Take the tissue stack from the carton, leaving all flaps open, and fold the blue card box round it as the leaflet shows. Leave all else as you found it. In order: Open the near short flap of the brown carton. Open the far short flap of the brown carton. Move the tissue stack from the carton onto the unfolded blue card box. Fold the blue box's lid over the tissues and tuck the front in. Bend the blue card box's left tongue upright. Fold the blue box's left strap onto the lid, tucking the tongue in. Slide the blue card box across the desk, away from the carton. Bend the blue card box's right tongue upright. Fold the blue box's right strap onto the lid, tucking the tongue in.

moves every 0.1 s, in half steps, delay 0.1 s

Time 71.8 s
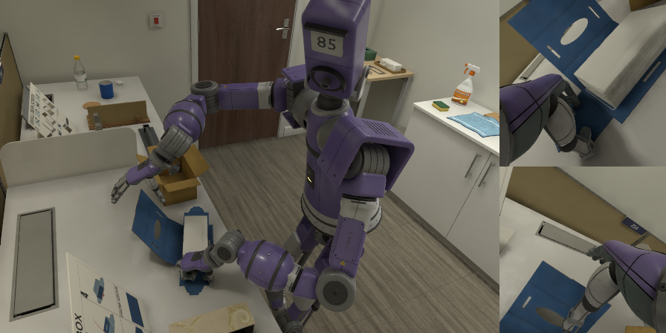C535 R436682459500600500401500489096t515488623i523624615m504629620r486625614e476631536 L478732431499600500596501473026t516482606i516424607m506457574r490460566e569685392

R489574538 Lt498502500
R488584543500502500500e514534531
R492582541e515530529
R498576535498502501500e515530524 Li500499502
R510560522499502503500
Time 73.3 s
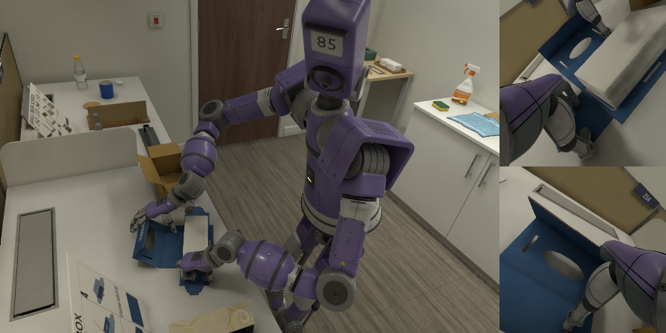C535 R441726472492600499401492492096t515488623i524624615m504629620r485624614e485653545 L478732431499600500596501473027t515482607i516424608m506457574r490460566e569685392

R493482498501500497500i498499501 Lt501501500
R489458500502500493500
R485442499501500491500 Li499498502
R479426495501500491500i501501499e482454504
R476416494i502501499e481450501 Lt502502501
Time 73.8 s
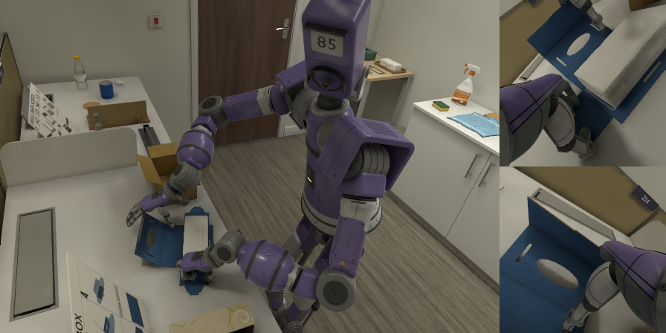C535 R439716472497600500400497492096t515488623i522623615m504629620r485625614e483650546 L478732431499600500596501473027t515482606i516424607m506457574r490460566e569685392

R473408491500500500500i501501499e484452502
R472410489500500504500e487458499
R465414487499500509500e487462494
R455422487500500511500e490466489
R438452489500500513500e491480482
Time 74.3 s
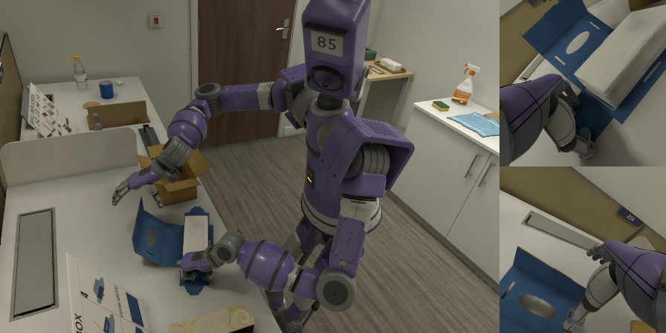C535 R429690469492600499401492492096t515488623i523624614m504629620r485625614e479636545 L478732431499600500596501473027t516482607i516424607m506457574r490460566e569685392

R424480490499500515500e494492477
R426498491499500515500 Lt502502500
R438500493499500513500
R456504497499500509500
R470504498498500507500
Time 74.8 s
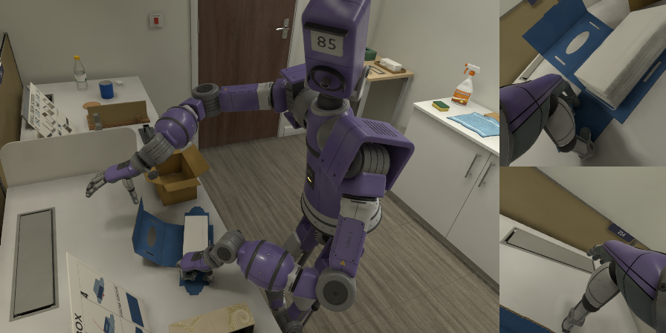C535 R413687467481598499402481492096t515488623i523624614m504629620r485625614e477635539 L478732431499600500596501473027t516482606i516424607m506457574r490460566e569685392

R484502497
Lt502501501
hold
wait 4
R497502499 Lt502501500
hold
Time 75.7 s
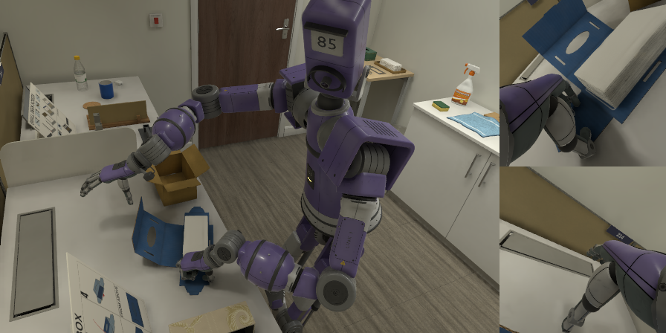C535 R410688467479598498403479492096t515488623i523624614m504629620r485625614e477636538 L478732431499600500596501473027t516482607i516424608m506457574r490460566e569685392

Li499498502
R500502500
hold
R500510500501500502500
R501522502
R507536502500500504500
R514544503498500507500 Li499497502
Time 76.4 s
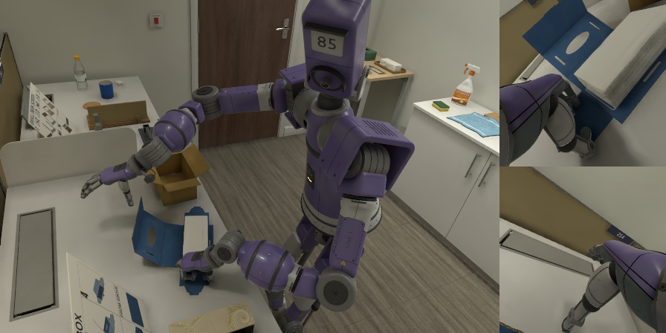C535 R410690467478598498403478492096t515488623i523624614m504629620r485625614e478637538 L478732431499600500596501473027t517482606i516424607m506457574r490460566e569685392

R529532502500500506500e505514513
R546506504501500502500
R557480504501500497500
R562470507500500494500 Lt501501501
R566472505501500491500
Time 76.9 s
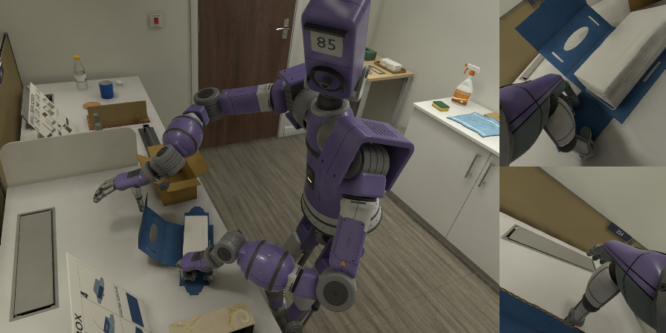C535 R420694468475597498404475492096t515488623i523624614m504629620r485625614e479640543 L478732431499600500596501473027t517482606i516424607m506457574r490460566e569685392

R570478504501500491500e502486518
R570488504502500489500e502488516
R570500506501500487500e502496512
R570512506503500484500
R570516506502500482500 Lt500501501i499498502
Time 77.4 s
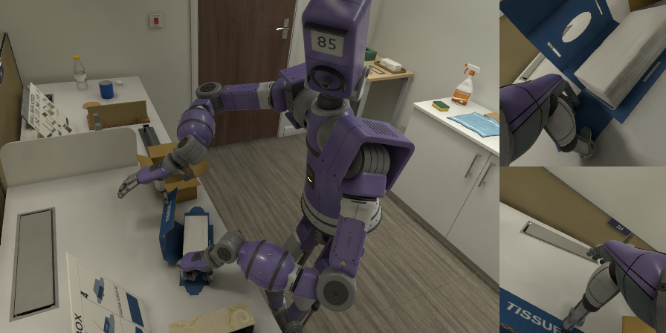C535 R439689470483599498402483492096t515489623i523624614m504629620r485625614e480638548 L478732431499600500596501473027t517482606i516424607m506457574r490460566e569685392

R568524505501500480500
R560536506501500480500
R553546504503500480500
R550552503502500478500e506516498
R544554503503500480500
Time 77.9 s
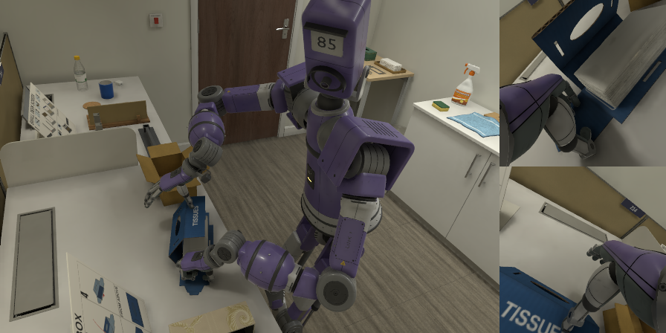C535 R458697472501600500400501492096t516488623i523624614m504629620r485625614e482642550 L478732431499600500596501473027t516482607i516424607m506457574r490460566e569685392

R533554503501500480500
R527556503502500482500
R522552501501500485500
R517548500501500487500
R511538500500500489500
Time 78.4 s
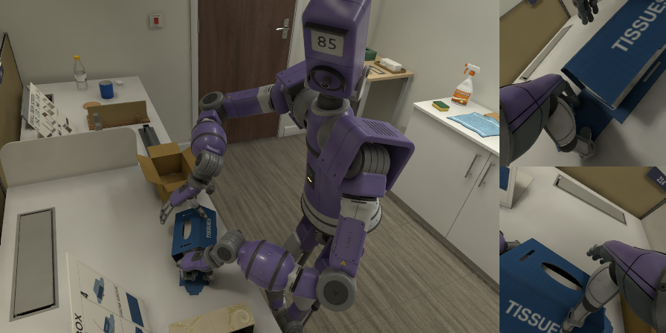C535 R468712472520598502402520492096t515488623i523624614m504629620r485625614e484649549 L478732431499600500596501473027t516482607i516424607m506457574r490460566e569685392

R504522500500500494500
R502510499
R500504500
hold
Lt499501501
